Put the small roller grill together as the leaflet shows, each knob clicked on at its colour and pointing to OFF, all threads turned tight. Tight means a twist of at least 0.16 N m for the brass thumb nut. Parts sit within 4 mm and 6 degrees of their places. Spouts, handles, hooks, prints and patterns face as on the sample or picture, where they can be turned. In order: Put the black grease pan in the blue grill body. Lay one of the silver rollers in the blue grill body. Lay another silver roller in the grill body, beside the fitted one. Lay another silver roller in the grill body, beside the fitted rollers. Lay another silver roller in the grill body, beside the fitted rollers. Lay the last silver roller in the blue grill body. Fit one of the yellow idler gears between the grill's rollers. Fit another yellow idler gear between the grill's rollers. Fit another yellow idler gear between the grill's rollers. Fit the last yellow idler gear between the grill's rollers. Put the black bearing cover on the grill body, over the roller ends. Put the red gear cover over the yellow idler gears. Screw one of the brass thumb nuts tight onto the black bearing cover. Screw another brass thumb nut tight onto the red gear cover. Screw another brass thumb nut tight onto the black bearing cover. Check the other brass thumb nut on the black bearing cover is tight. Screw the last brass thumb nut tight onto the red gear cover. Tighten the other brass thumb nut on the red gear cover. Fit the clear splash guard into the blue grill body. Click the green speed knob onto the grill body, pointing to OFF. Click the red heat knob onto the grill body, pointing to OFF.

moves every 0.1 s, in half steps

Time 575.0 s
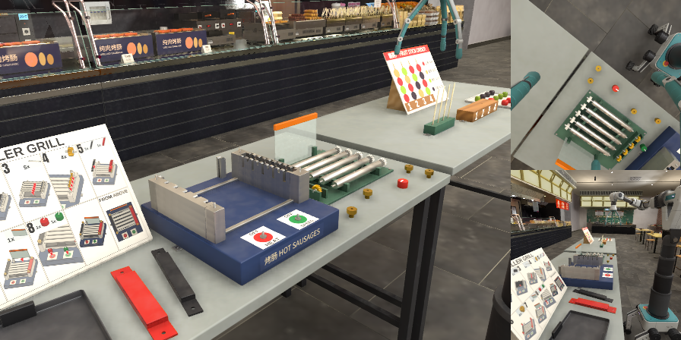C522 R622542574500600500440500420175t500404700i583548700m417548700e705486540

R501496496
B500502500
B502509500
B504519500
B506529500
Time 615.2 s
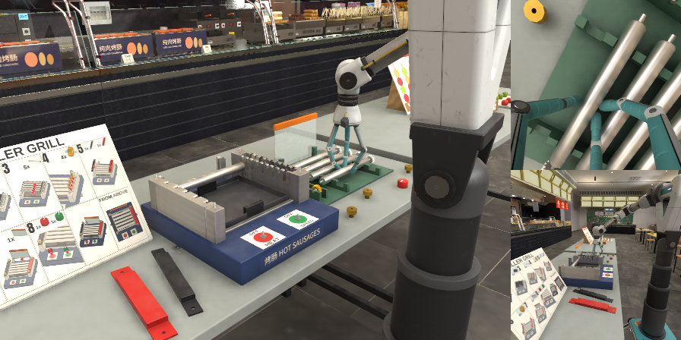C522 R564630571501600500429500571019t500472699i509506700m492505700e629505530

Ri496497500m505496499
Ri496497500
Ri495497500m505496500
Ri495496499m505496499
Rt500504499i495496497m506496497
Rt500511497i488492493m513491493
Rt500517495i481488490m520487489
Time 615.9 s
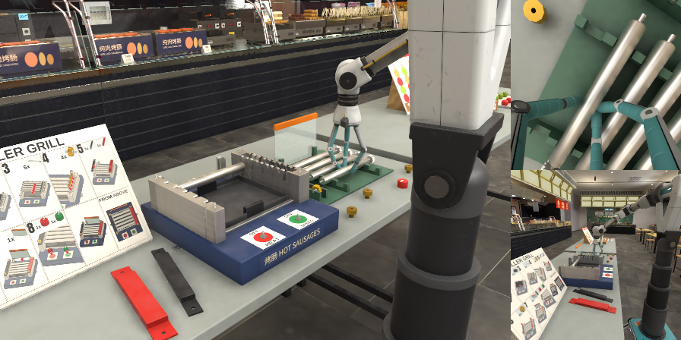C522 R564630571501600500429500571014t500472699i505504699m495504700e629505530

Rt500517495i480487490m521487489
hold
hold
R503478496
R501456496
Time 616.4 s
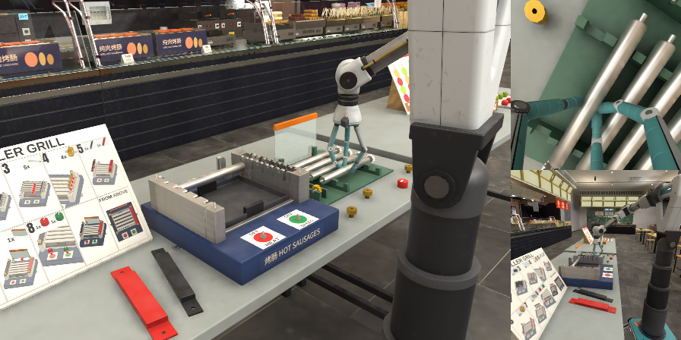C522 R565629571501600500429500571012t500474698i504504699m496504699e629505530

R497424495
R489396490
R469376476
R447368458
R419378440
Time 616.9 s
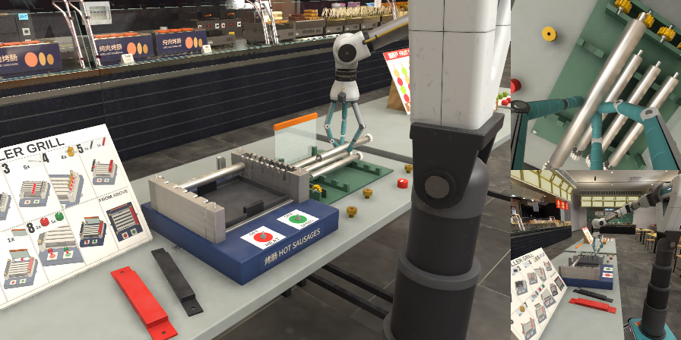C522 R560609568500600501429500571012t500474698i504504699m496504699e635499528

R397394425
R383418413
R373434408e430510525
R370450403
R366460401
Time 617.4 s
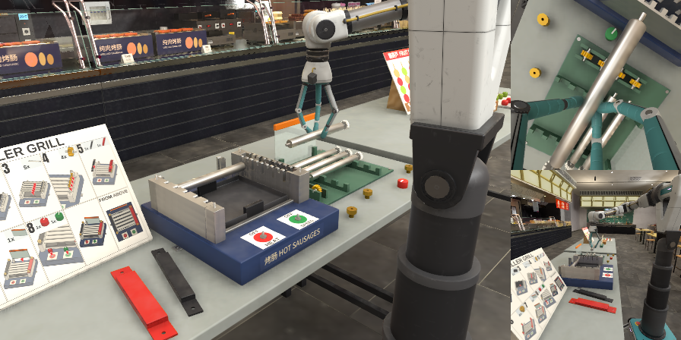C522 R536595552501600501429500571012t500474698i504504699m496504699e625500532

R365472399
R363480398
R363484398e377528513
R361488398e374528507
R361490398e367526500
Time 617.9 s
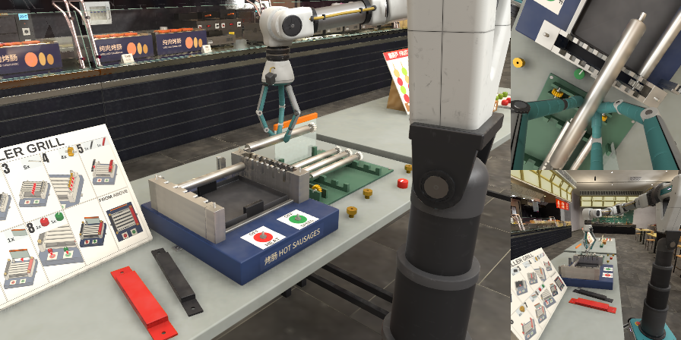C522 R509591533501600501429500571012t500474698i505504699m496504699e602505536

R363494398e364526491
R363498398e361526483
R364502401e360524475
R372508406500500502500e367524468
R385516413e382524464
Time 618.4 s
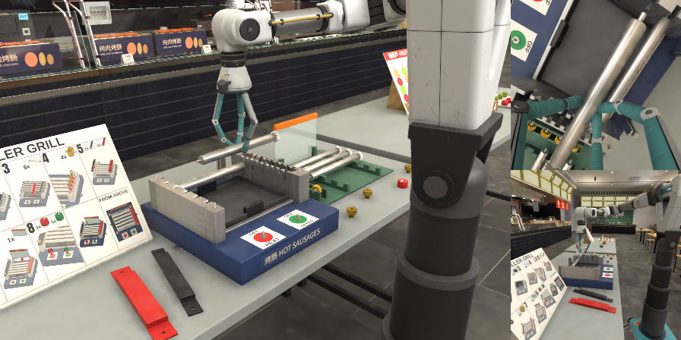C522 R483592514501600500429500571012t500474698i505504699m496504699e574510532

R412526433e412524468
R443532456
R471526476
hold
hold
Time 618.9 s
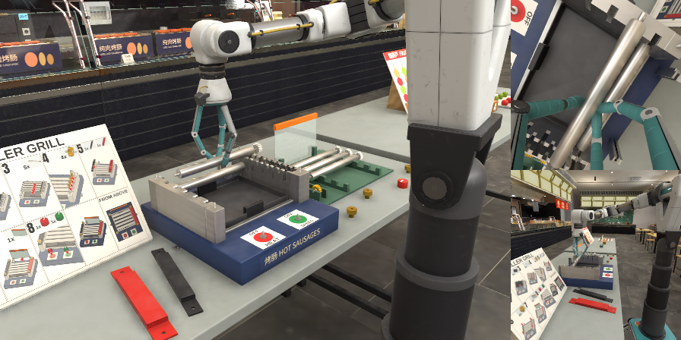C522 R473597507500600500429500571012t500474698i505504699m496504699e562514528

hold
hold
R501508496
R503518496
R503528496500498500500
R502534498
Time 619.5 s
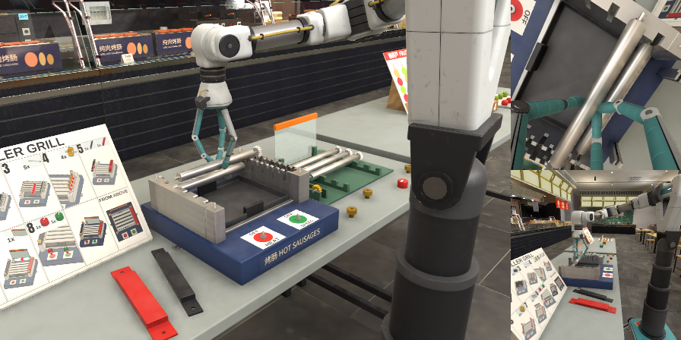C522 R473600507500600500429500571012t500474698i505504699m496504699e562515527

R502540498
R502544498
R500544498
R501542496
R501530496
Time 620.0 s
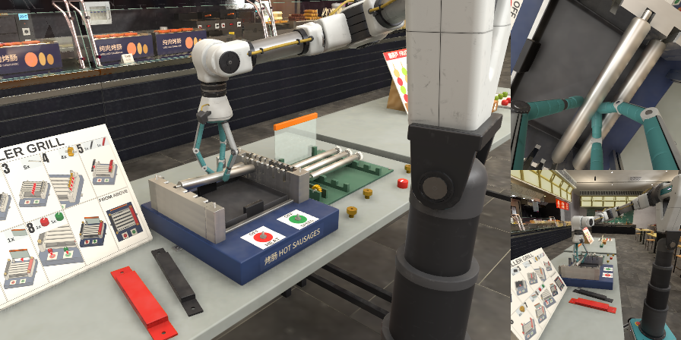C522 R473609507500600500429500570012t500474698i504504699m496504699e562520526

hold
hold
hold
hold
R505500493m519487490
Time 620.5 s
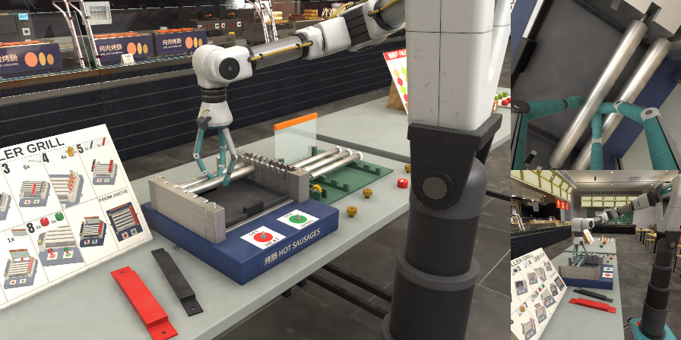C522 R473611507500600500429500570012t500474698i504504699m496504699e562521525

R507498491t500511498i490492494m510492494
R510498489t500504500i506502499m494502498
R512498487500500498500t500499501i518508500m482508500
Rt500497501i520507501m480507500
Rt500496501i520505501m480506501
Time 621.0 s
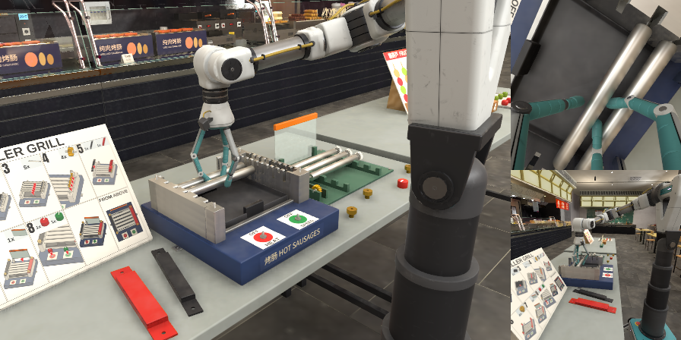C522 R475611506500600500429500570038t500474699i521514699m479514699e562521525

Ri513503500m488503500
Ri508501500m492501500
Ri501500500m501499500
Ri495498500m505498500
Ri494498500m506498500
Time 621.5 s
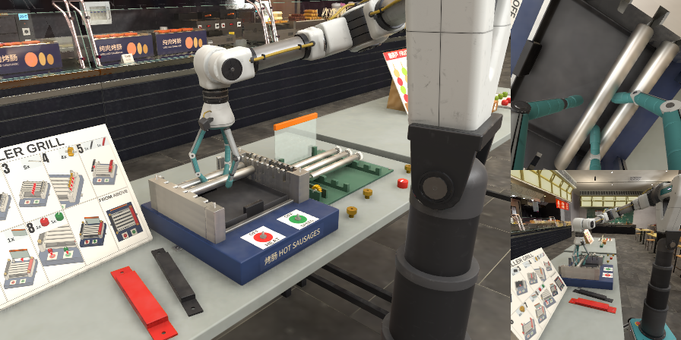C522 R475611506501600500429500570046t500472699i527515699m473515699e562521525

hold
Ri497499500m503499500
Ri497499500
hold
Rm502499500
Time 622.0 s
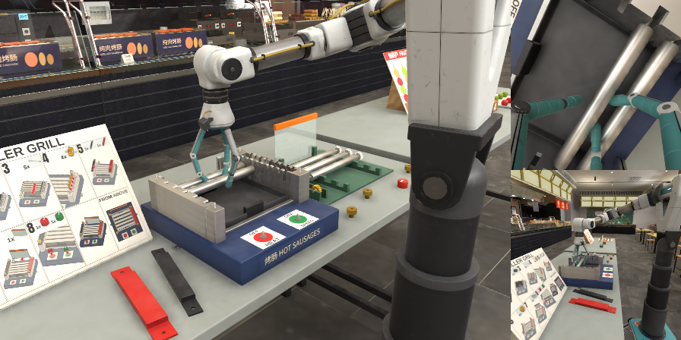C522 R475611506501600500429500570042t500472699i524514699m476514699e562521525

Ri498498500
hold
Rm501498500
hold
hold
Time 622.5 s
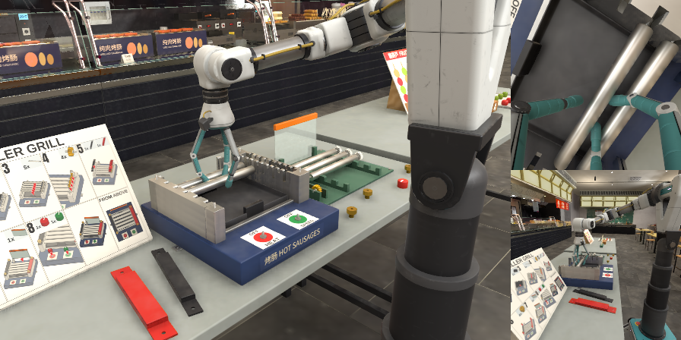C522 R475611506501600500429500570041t500472699i523514700m477514700e562521525

Ri499498500
hold
hold
hold
hold
R503470496t500499500i501499499m499499500
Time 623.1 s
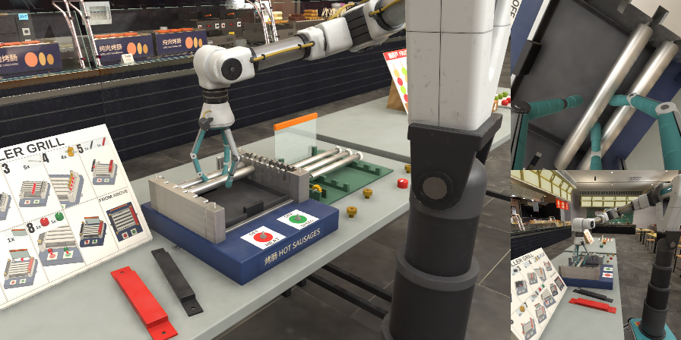C522 R475611506501600500429500570041t500472699i523514700m477514700e562521525

R504444499i502499499e506470513
R517420510t500499500m498499500
R537414527i501500500m499500500
R567426556m499501500
R595444584
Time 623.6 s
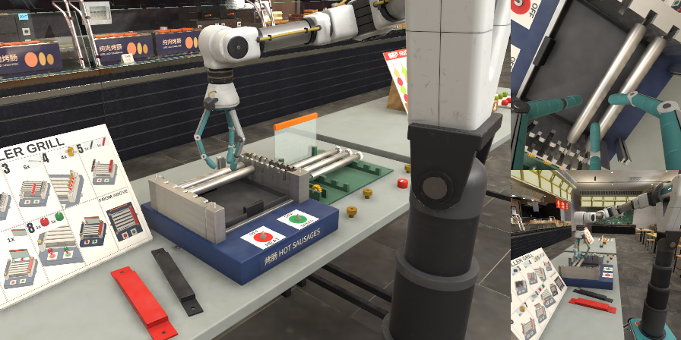C522 R479599510500600500429500570044t500471700i525513699m475513700e568514530

R617466601i500501500m500501500
R628482611500500500500e637466531
R632494613e640468521
R632502613e636470513
R632508613e626470505
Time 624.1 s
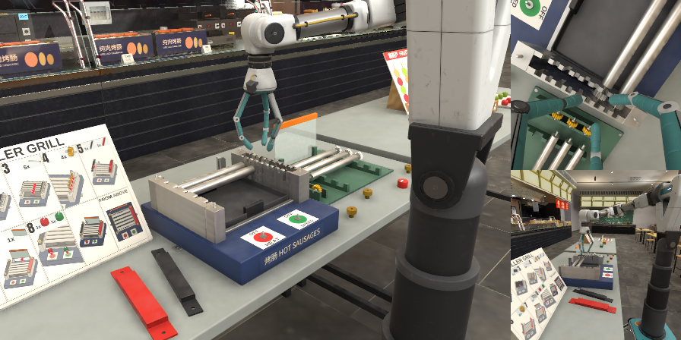C522 R503595531500600500429500570044t500471700i525514699m475514700e594508535

R632512613
R632516615
R632520615
R632528613
R630534613
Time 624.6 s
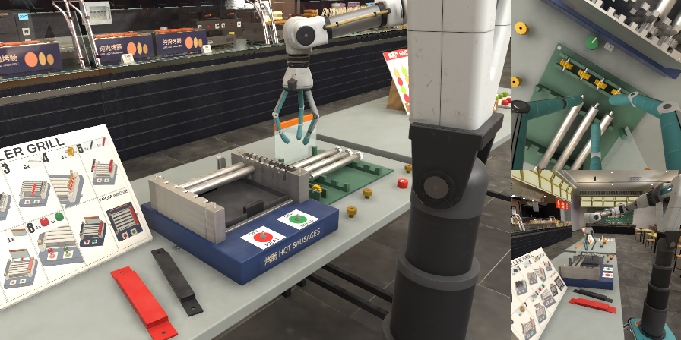C522 R528599554500600500429500570044t500471700i525514699m475514700e615504534

R628544611
R623558606
R614578596
R597596584e511514493
R571604558502500500500e488524500
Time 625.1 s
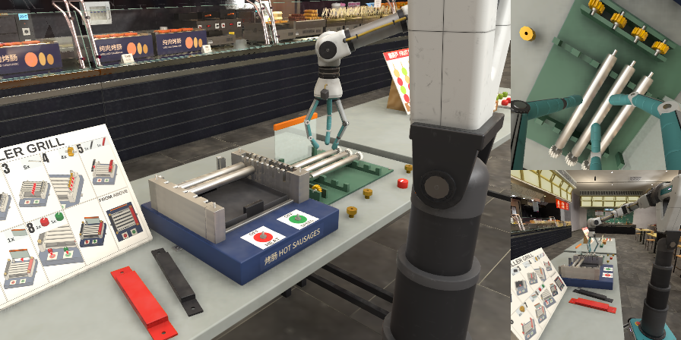C522 R552612574500600499429501570044t500471700i525514699m475514700e625503531

R542602534
R520586513
R508566503
R504540499
hold
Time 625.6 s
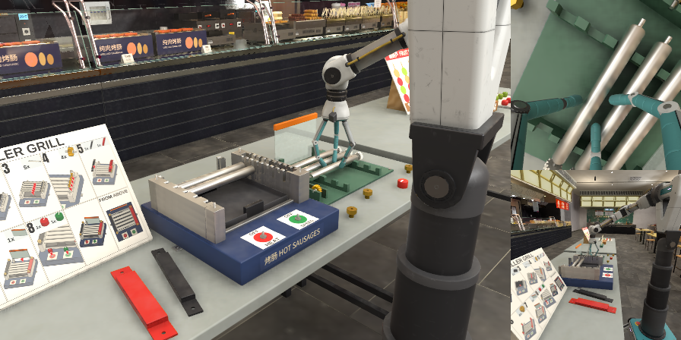C522 R557629579500600500429500570044t500471700i525514699m475514700e621508532

hold
hold
hold
hold
Rt500501500m501499500
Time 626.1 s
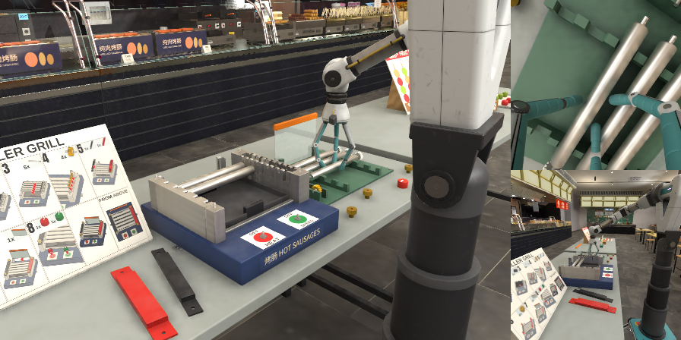C522 R557630579500600500429500570044t500471700i525514699m475514700e621509532

Rt500505500i496498500m505497500
R500496498
Rt500505500i496498500m505497500
Rt500500499i496498500m505497500
Rt500499500i496498500m505497500
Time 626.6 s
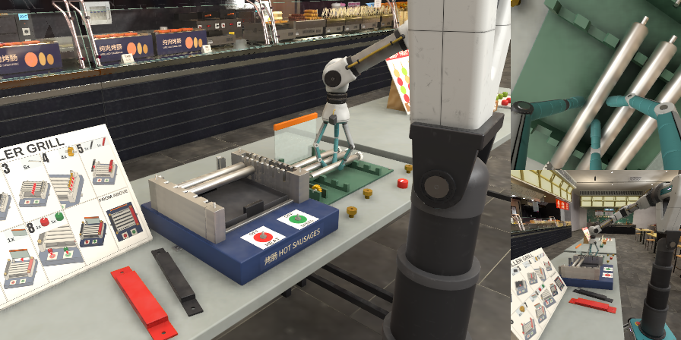C522 R557630579500600500429500570033t500475700i520512699m482510700e621509532

Ri496498500m505497500
Ri496498500m505497500
Ri496498500m505497500
Ri496498501m501499500
Ri497498500
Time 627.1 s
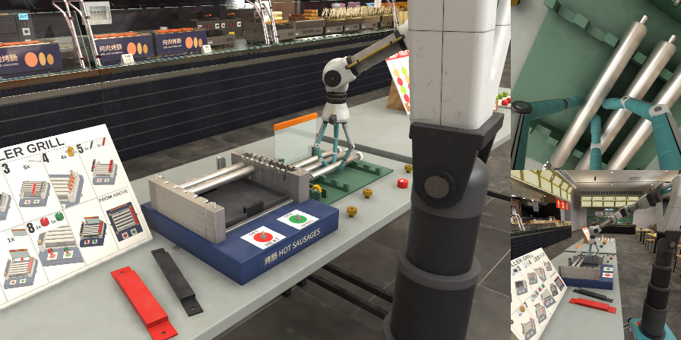C522 R557630579500600500429500570026t500473700i514509699m487507700e621509532

Ri496497500
Ri495497500
hold
Ri495497500
Ri494496499
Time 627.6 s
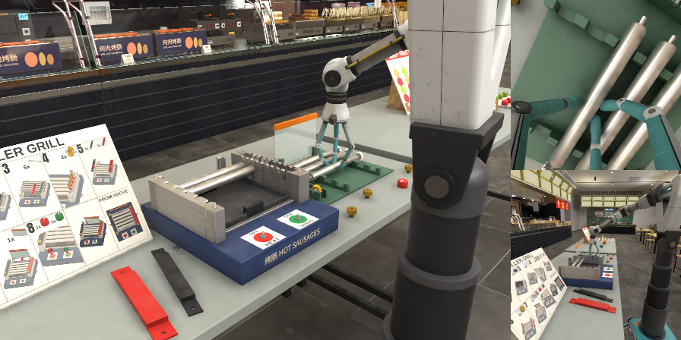C522 R557630579500600500429500570023t500473700i509507701m486508700e621509532

Ri494495499
Ri494495499
Rt500503499i497497498m503499499
Rt500509498i490492495m511494496
Rt500515496i483488491m518490493
Rt500519494i479485489m519488491
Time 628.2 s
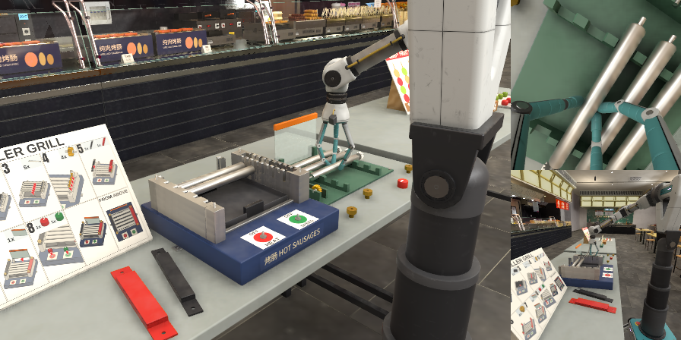C522 R557630579500600500429500570015t500474700i504505699m493506698e621509532

Rm513489493
Rt500519494
Rt500518495i482484490
Rm512488494
hold
Ri483483490
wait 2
R501486496
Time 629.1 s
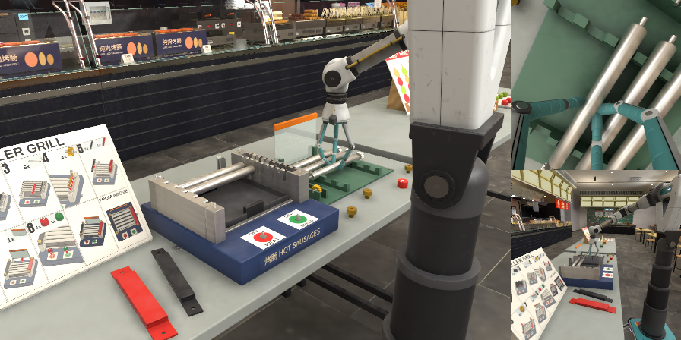C522 R557630579500600500429500570013t500475699i503505699m494506698e621509532

R501468496i484482490m511487494
R499438496
R495408491
R481384479i486482491
R463370461
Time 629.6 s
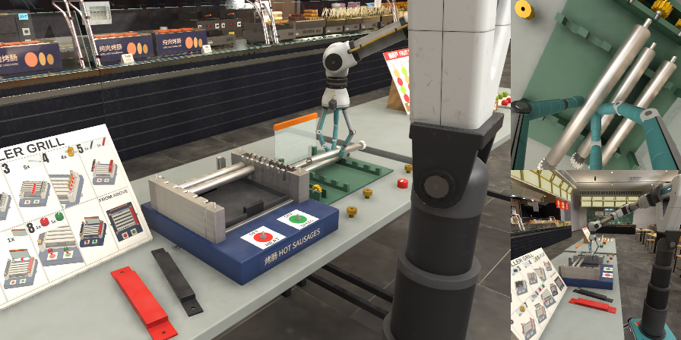C522 R556616578500600501429500570013t500474699i503504699m493504698e625504531

R442374436
R423386417
R407406400
R398426391i487482492m510488495e462496513
R391444384e443504516
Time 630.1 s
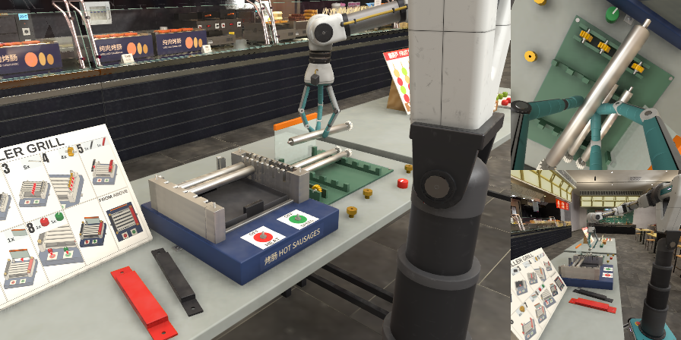C522 R539597561500600501429500570013t500474699i503504699m493504698e625501532

R387458380e433510517
R386468377e425516516
R386476377i488482492e413522514
R386482377e404526511
R384486377t500520494i489481492m510489495e396526508
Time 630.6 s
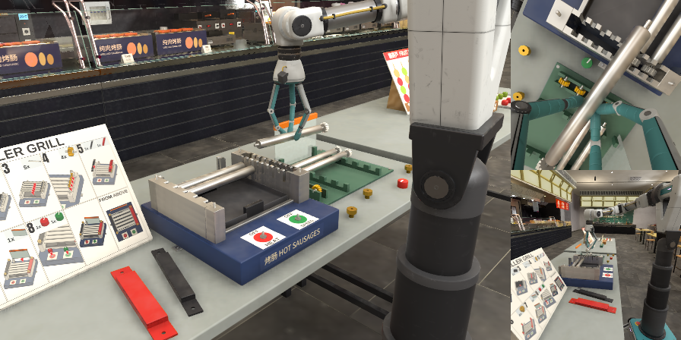C522 R517592538500600501429500570013t500474699i502504699m493504698e609504535

R384490377e389526503
R384494375e383524498
R384496375
R384500375
R389506382
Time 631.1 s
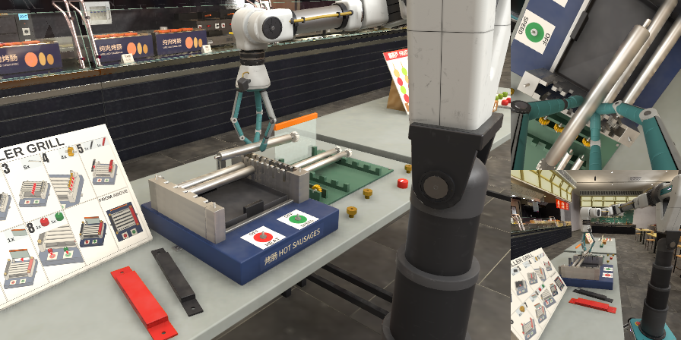C522 R494592515500600501429500570013t500473699i503504699m493503698e585509535

R398514391i489481492m509490496
R418524410
R444532438
R469528463500500502500
R486518482m508489495
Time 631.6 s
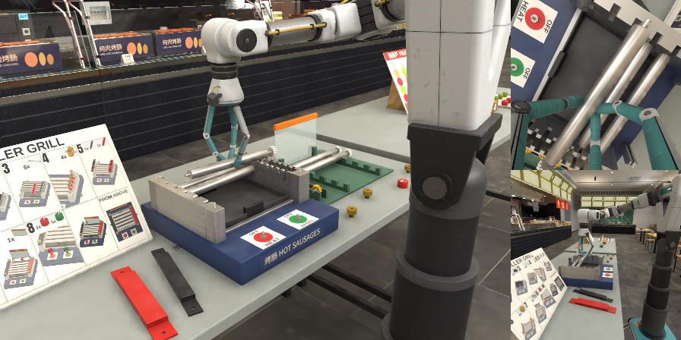C522 R481597501500600500429500570013t500473699i503504699m493503698e568515529

hold
hold
hold
hold
R496508497502494498500
R493516495505490495500
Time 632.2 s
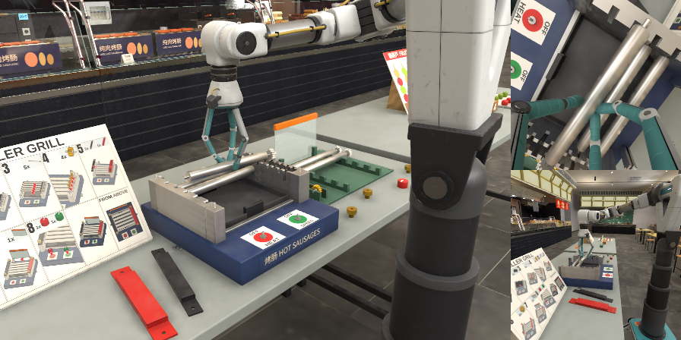C522 R480598501500600500428500570013t500473699i503503699m493503698e567516529

R491528495505490495500e477504491
R493532495
R497538495i490482492m507489496
R500544498
R501546496
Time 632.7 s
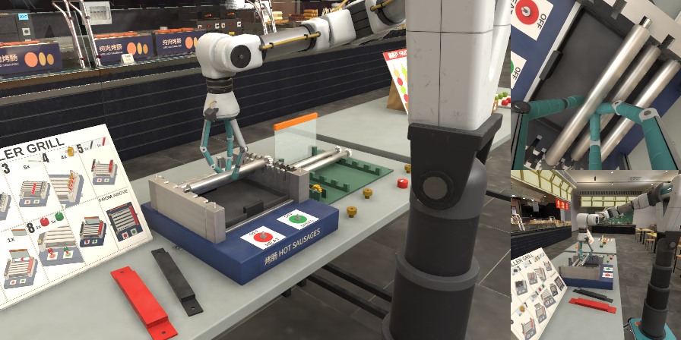C522 R479605500502600502425500567013t500473699i503503699m493503698e564518527

R500544498
R501530496
hold
hold
hold
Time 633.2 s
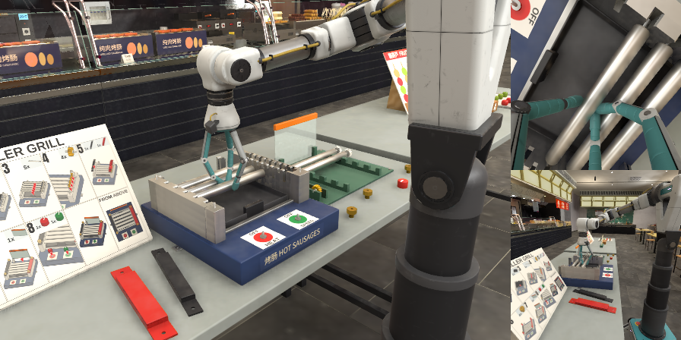C522 R479611500502600502425500567013t500473699i503503699m493503698e563521526

hold
R500498498
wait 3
R500498498
hold
hold
R505498495t500511497i495491497m503494498
R507498491t500501500i500500501m500500501
R510498489t500499500i501500500m499500500
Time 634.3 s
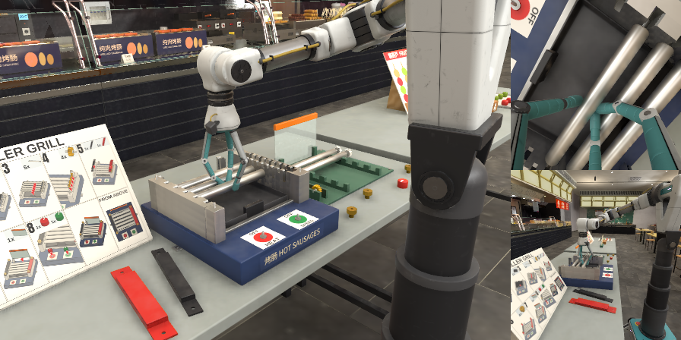C522 R479611500502600502425500567015t500472699i503504699m492504698e564521526

R512498487t500498500i501500500m498500500
Rt500497500i502499499m498499499
Rt500497500i503499499m497499499
Rt500493500i513502499m487504500
Rt500496500i520505499m482506500
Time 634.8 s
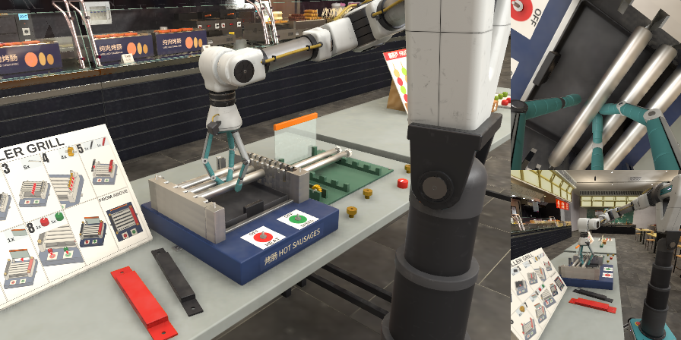C522 R480611500502600503425500567026t500468699i506510699m489509698e565521526

Rt500498500i525506499m481506501
Rt500502500i520504499m490504500
Rt500504500i513502500m499502501
Rt500504500i501500501
Rt500505500i493498501m503501501
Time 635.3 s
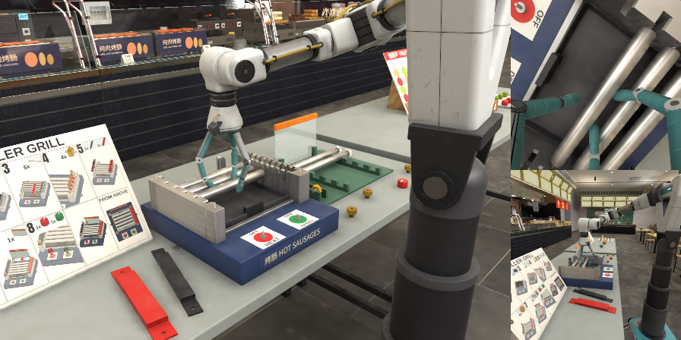C522 R481611499502600502425500567052t500469699i533516698m473513699e565521526

Rt500504500i491498501m503502501
Ri493498500
Rt500499500i498500500m501503500
R501482496
R500456498
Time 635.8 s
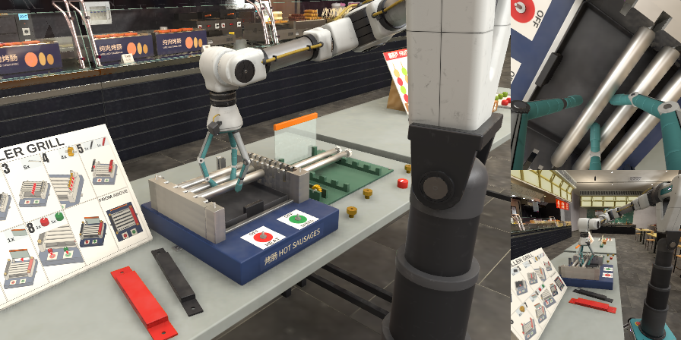C522 R481611499502600502425500567044t500471699i525515699m476514700e565521526

R509430509m499503500
R523416525m499501500e531452526
R547422557m499499500
R573436589
R593458616
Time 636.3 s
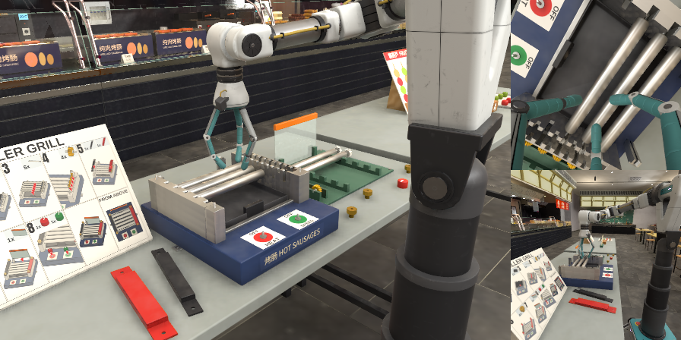C522 R486597506502600503425500567046t500471699i525515699m475515700e572513531

R605476630498502500500
R609490634
R610500636e625468515
R610508636500502502500
R610510638500504502500
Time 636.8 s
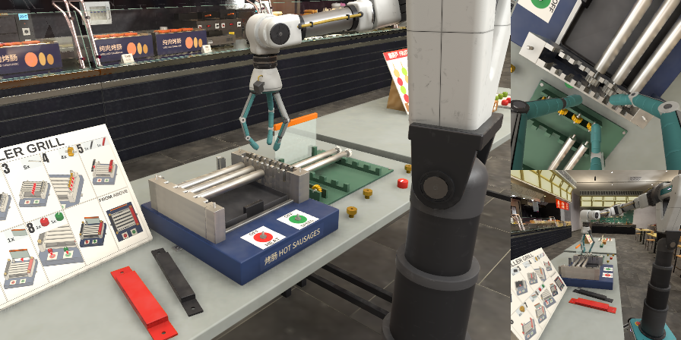C522 R507595533501600501426500567046t500471699i525515699m475515700e596507535

R610516636
R610520638
R608526636500502500500
R608532636500502500500e560486492
R607540634
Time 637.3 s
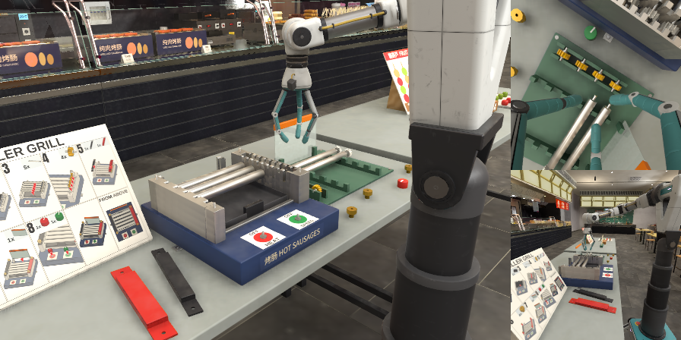C522 R528600560501600500427500569046t500471699i525515699m475515700e613504534

R605550630500504500500
R598568621
R590588609
R569602584502502502500
R545606555
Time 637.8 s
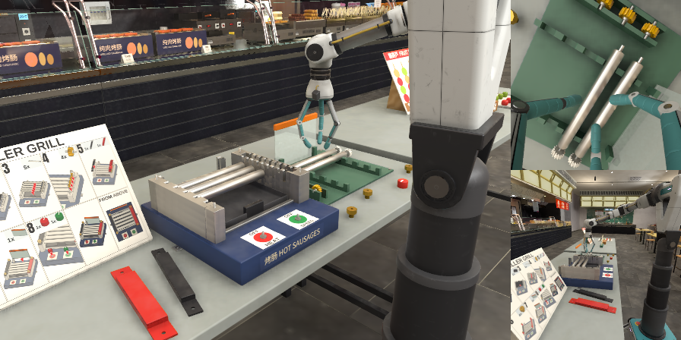C522 R546615583500600499429501570046t500471699i525515699m475515700e616507533

R525594526
R511574510e468534498
R504550501e476522499
hold
hold
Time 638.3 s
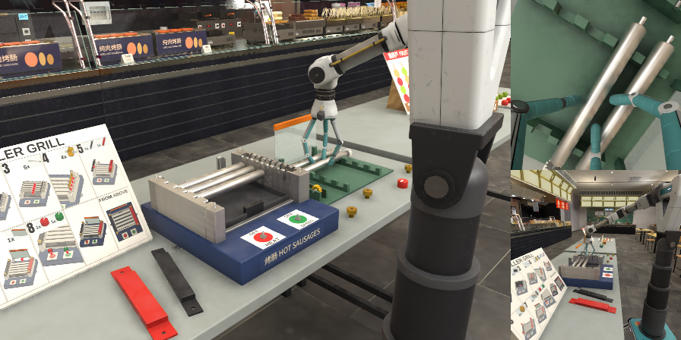C522 R549629587500600500429500570045t500471699i525515699m475514700e611512533

hold
hold
hold
hold
hold
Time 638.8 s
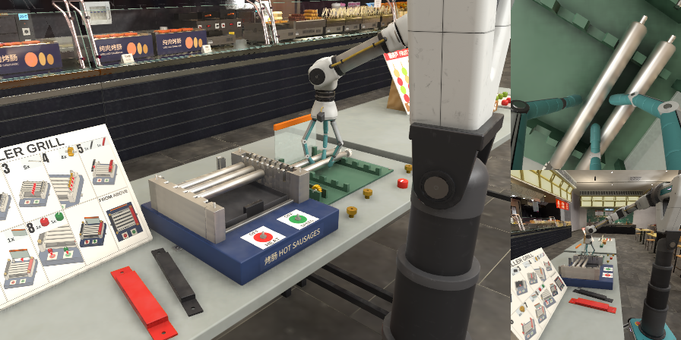C522 R549630587500600500429500570045t500471699i525514699m475514699e611512533

R499496496
hold
Ri500500501
hold
Rm501501500
hold
Ri500501500
Rt500503500i496498499m503499500
Rt500504500i495497499m505498500
Rt500504500i495497500
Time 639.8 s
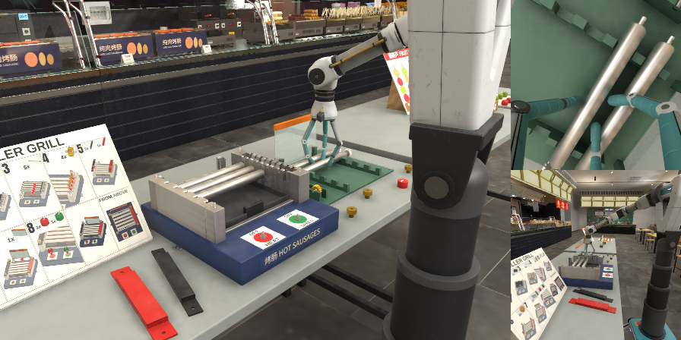C522 R549630586500600500429500570039t500473699i522513699m477513699e611513533

Rt500500501i496498500m504498500
Rt500499500i496498500m504497500
Ri496498500m504497500
Ri496498500m504497500
Ri496498500m504498500
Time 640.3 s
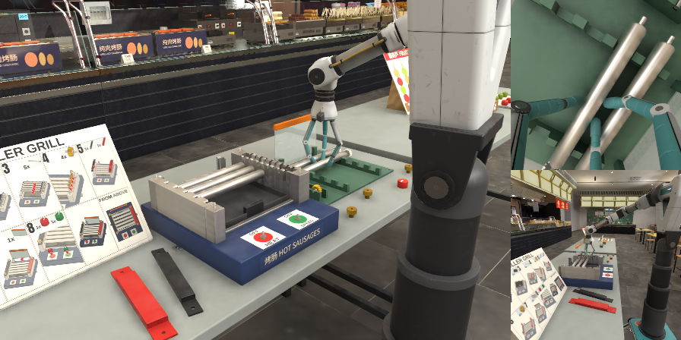C522 R549630586500600500429500570030t500472700i516509699m484509699e611513533

Ri496498500m504498500
Ri496498500m504498500
Ri496497500m504498500
Ri496497500m504498500
Ri496497500m504497500
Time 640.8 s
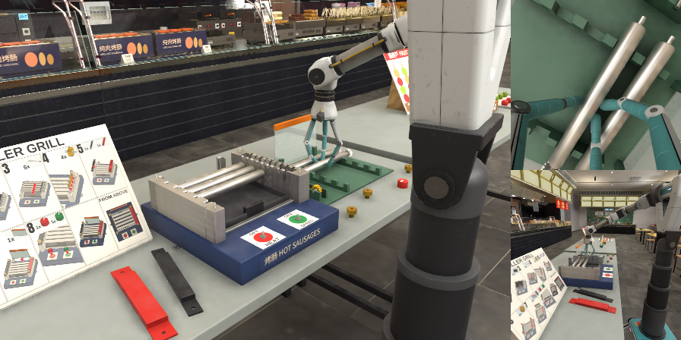C522 R549630586500600500429500570022t500472700i510506700m489506700e611513533

Ri495497500m504497500
Ri495497500m505497500
Ri494496499m505497499
Ri494496499m506496499
Rt500504499i494496497m506496497
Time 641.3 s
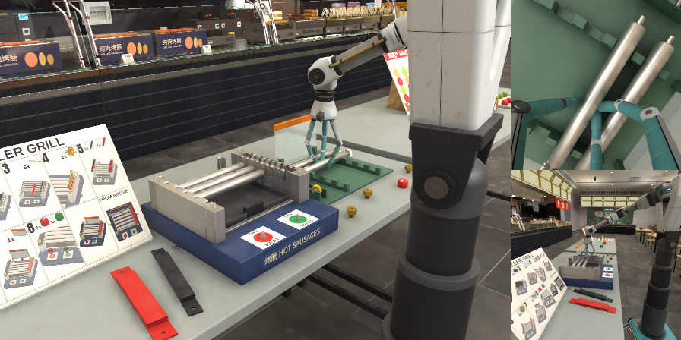C522 R549630587500600500429500570017t500471700i506505700m493505700e611513533

Rt500511497i487492494m513492494
Rt500517495i480487489m519488490
Rt500517495i480487489m520487489
Rt500517496m520487490
hold
